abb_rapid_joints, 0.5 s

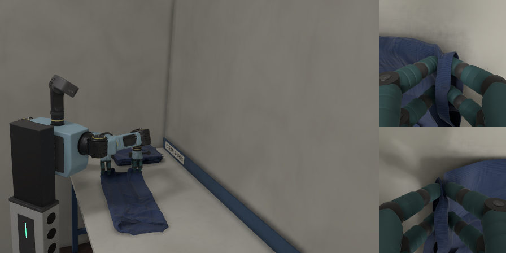R joints 91 24 -111 67 -82 77 -3, 554 -167 858, -7 -7 -99, -70 -70 10, 1, tips 18 -8 131, 19 9 132, -19 9 132, -19 -8 132. L joints 69 15 -83 90 -106 88 119, 422 -23 858, -7 -7 -99, 70 70 -10, 1, tips 18 7 132, 19 -10 131, -19 -8 132, -19 9 132. Torso joints 689. Base. Camera -1178 -1199 1750, 89 36 -27, 39 -92 9
T_ROB_R: MoveAbsJ [91.0,23.7,-110.9,67.1,-81.5,77.2,-3.0], vmax, fine, tool0;
T_ROB_R: g_MoveTo 1.0;
T_ROB_R: Set_thumb [18.2,-7.9,131.3];
T_ROB_R: Set_index [18.6,9.3,131.7];
T_ROB_R: Set_middle [-18.6,8.8,132.0];
T_ROB_R: Set_ring [-18.6,-8.1,131.7];
T_ROB_L: MoveAbsJ [68.7,14.8,-83.1,90.3,-105.6,88.2,119.0], vmax, fine, tool0;
T_ROB_L: g_MoveTo 1.2;
T_ROB_L: Set_thumb [18.2,7.3,131.5];
T_ROB_L: Set_index [18.6,-10.2,131.2];
T_ROB_L: Set_middle [-18.6,-8.1,132.1];
T_ROB_L: Set_ring [-18.6,8.7,131.9];
Set_torso [689.0];
Set_base [0.0,0.0,0.0];

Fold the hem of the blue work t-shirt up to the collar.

T_ROB_R: MoveAbsJ [93.2,25.4,-110.2,69.7,-80.9,79.3,-2.4], vmax, fine, tool0;
T_ROB_R: g_MoveTo 0.0;
T_ROB_R: Set_thumb [18.2,14.4,118.6];
T_ROB_R: Set_index [18.6,-23.8,110.1];
T_ROB_R: Set_middle [-18.6,-25.1,110.1];
T_ROB_R: Set_ring [-18.6,23.9,110.7];
T_ROB_L: MoveAbsJ [70.3,14.4,-81.7,91.7,-104.0,90.5,120.5], vmax, fine, tool0;
T_ROB_L: g_MoveTo 0.0;
T_ROB_L: Set_thumb [18.3,-15.6,118.6];
T_ROB_L: Set_index [18.6,21.7,111.3];
T_ROB_L: Set_middle [-18.6,26.1,109.3];
T_ROB_L: Set_ring [-18.6,-23.3,110.2];
